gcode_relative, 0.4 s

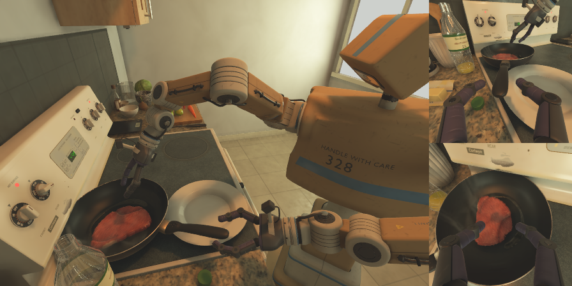R 463 -598 113, 58 -19 -79, -46 -88 -13, 55, tips 0 -36 146, 0 36 147. L 433 -276 101, 35 -90 -24, -93 -36 0, 55, tips 0 36 146, 0 -36 146. Camera 723 -107 552, -72 -47 -51, -54 84 -1

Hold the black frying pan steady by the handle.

T1 G91 G1 X20.8 Y-12.7 Z-42.0 A0.2 B-2.4 C0.4 S55.3
T2 G91 G1 X4.3 Y-12.1 Z-8.4 A0.1 B0.1 C0.4 S55.6
